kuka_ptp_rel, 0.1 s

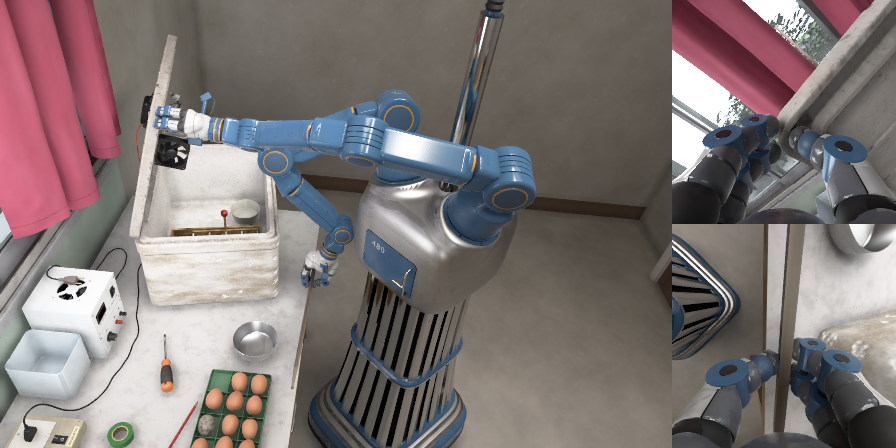R joints 39 93 -9 120 2 -67 3, 225 -247 101, 34 -16 -93, 67 -65 36, 3, tips 0 -14 115, 15 13 118, -15 11 119. L joints -43 88 27 49 6 -38 -3, 525 -487 659, 70 -71 8, -44 -51 -73, 7, tips 0 16 114, 15 -13 116, -15 -14 116. Torso joints 433. Camera 1001 630 1357, -53 -54 -65, -75 65 7

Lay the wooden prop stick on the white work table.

R: PTP_REL {A1 -0.39, A2 1.01, A3 0.16, A4 -2.42, A5 0.41, A6 1.60, A7 -0.34}
R: GRIP(0.0)
R: SET_thumb({thumb_x 0.0, thumb_y -0.1, thumb_z 1.1})
R: SET_index({index_x 0.8, index_y 1.4, index_z 1.7})
R: SET_middle({middle_x 0.1, middle_y -1.1, middle_z -1.0})
L: GRIP(0.0)
